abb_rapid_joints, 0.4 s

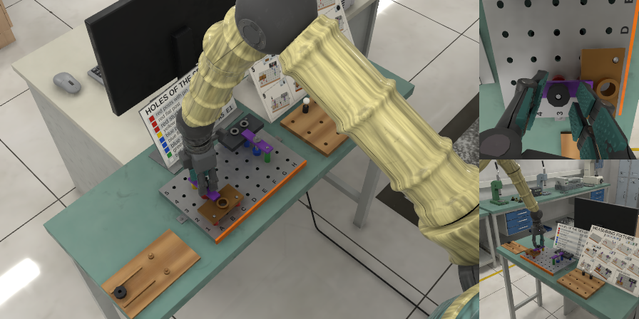R joints 127 9 -12 101 10 -25 104, 724 -408 91, 0 0 -100, -79 62 0, 40. Torso joints 767. Camera 274 266 1212, 28 -54 -79, -91 -42 -3
MoveAbsJ [126.5,9.4,-12.4,101.0,10.4,-25.3,103.7], vmax, fine, tool0;
g_MoveTo 40.4;
Set_torso [766.9];

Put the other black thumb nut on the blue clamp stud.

MoveAbsJ [129.4,8.0,-8.9,102.2,4.4,-26.8,97.8], vmax, fine, tool0;
